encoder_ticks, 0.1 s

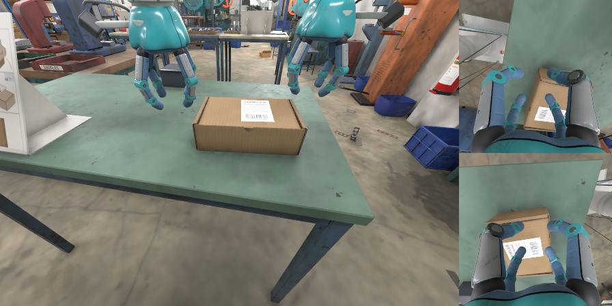R joints 75 40 -65 87 82 -93 -62, 505 -155 157, 1 0 -100, -53 85 -1, 52, tips 0 -33 123, 33 0 123, 0 33 123, -33 0 123. L joints 90 39 -87 93 93 -76 -53, 471 103 148, 4 0 -100, 57 82 2, 53, tips 0 33 123, 33 0 123, 0 -33 123, -33 0 124. Torso joints 485. Base. Head 0 40. Camera 162 0 268, 77 0 -64, 0 -100 0
2902,2503,1313,3036,2981,992,1345,52,0,-33,123,33,0,123,0,33,123,-33,0,123,3074,2489,1059,3109,3105,1183,1444,53,0,33,123,33,0,123,0,-33,123,-33,0,124,485,0,0,2048,2048,2502

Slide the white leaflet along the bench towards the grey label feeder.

2863,2621,1347,3122,3007,978,1376,53,0,-33,123,33,0,124,0,33,124,-33,0,124,3077,2502,1080,2996,3152,1139,1318,53,0,33,123,33,0,123,0,-33,123,-33,0,124,485,0,0,2048,2047,2502
